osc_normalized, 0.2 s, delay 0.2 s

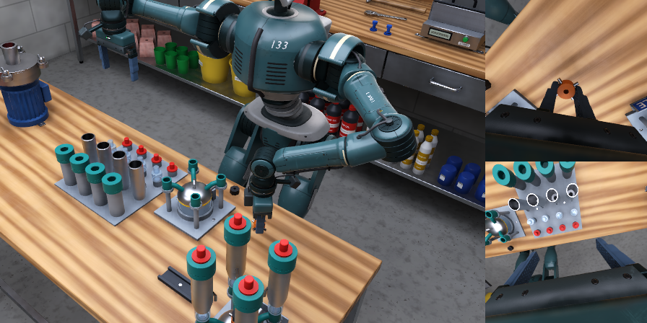R 340 -337 319, 0 0 -100, 0 -100 0, 110. L 377 200 56, 0 -1 -100, 79 61 0, 31. Base. Camera 1140 658 949, -65 -45 -61, -59 81 4

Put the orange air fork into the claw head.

[0.000, 0.000, 0.000, 0.000, 0.000, 0.000, -1.00, 0.022, -0.207, 0.168, -0.001, 0.001, 0.037, 0.99, 0.000, 0.000, 0.000]
